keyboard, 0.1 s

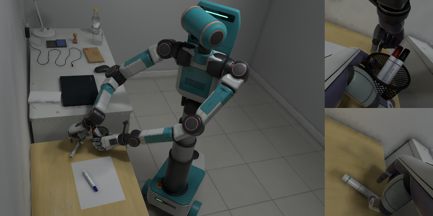R -303 1216 1277, 0 100 1, -99 0 17, 15, tips 15 24 122, 15 72 123, 7 36 86, -8 31 78, -18 33 70. L -182 1211 1327, -54 50 68, 78 0 63, 79, tips 15 -2 122, 21 -101 120, 4 -92 123, -12 -93 120, -28 -92 103. Camera 1267, 8 59 81, 99 -13 0

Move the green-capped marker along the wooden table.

R> a1 f9 x1 thumb 1 -2 0 index -1 1 0 L> x15
